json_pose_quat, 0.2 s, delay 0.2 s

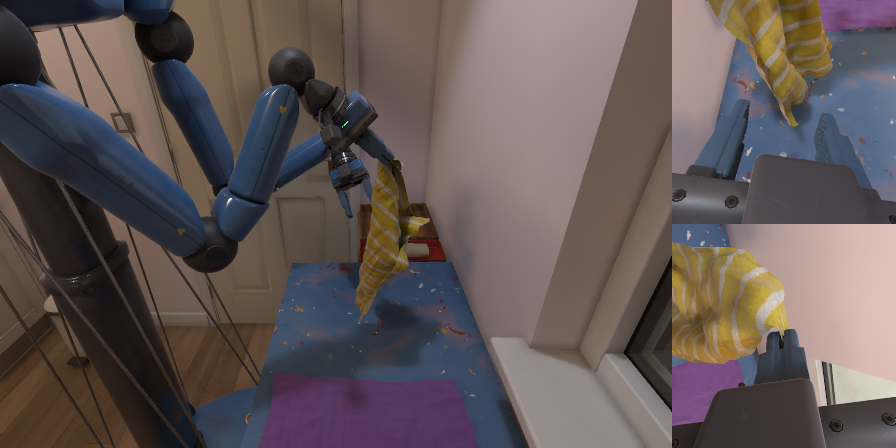R 540 37 1290, 70 18 -70, 71 0 71, 2. L 493 212 1093, 30 -70 -64, -91 0 -42, 60. Base. Camera 494 -612 1504, -7 87 -48, 100 6 -5
{"right": {"position": [0.540, 0.037, 1.290], "rotation": [0.213, 0.626, 0.675, 0.327], "gripper": 0.002}, "left": {"position": [0.493, 0.212, 1.093], "rotation": [0.121, 0.581, -0.695, 0.405], "gripper": 0.060}, "base": [0.000, 0.000, 0.000]}

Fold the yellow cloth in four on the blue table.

{"right": {"gripper": 0.003}, "left": {"position": [0.494, 0.243, 1.073], "rotation": [0.190, 0.586, -0.680, 0.398], "gripper": 0.057}}
